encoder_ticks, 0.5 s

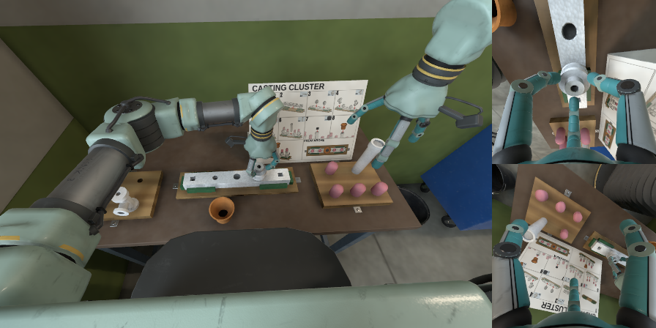R joints -24 134 20 117 -78 76 105, 400 -340 292, 0 0 -100, 0 100 0, 142, tips 0 -82 147, 71 41 147, -71 41 147. L joints 80 4 -89 87 -135 109 72, 470 -65 103, 0 0 -100, 91 41 0, 47, tips 0 32 146, 28 -16 146, -27 -15 146. Torso joints 435. Base. Head -3 53. Camera 100 -6 612, 60 -3 -80, -5 -100 0
1773,3573,2275,3380,1158,2909,3248,142,0,-82,147,71,41,147,-71,41,147,2960,2089,1035,3034,511,3286,2873,47,0,32,146,28,-16,146,-27,-15,146,435,0,0,2048,2018,2649

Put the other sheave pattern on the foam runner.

1773,3574,2276,3381,1158,2909,3248,142,0,-82,147,71,41,147,-71,41,147,2990,2131,1047,3092,529,3310,2875,47,0,32,146,28,-16,146,-27,-16,146,435,0,0,2048,2019,2649
